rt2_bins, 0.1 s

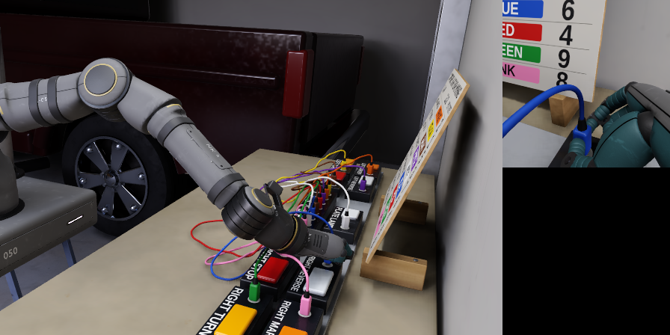R 677 183 51, 2 71 -70, 100 1 5, 4, tips 18 27 90, 15 49 91, 5 38 52. Base. Camera 773 -548 432, -32 90 -29, 94 35 6

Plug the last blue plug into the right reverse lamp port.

0 128 128 127 128 128 128 254 128 128 128 128 128 128 128 128 128 128 128 128
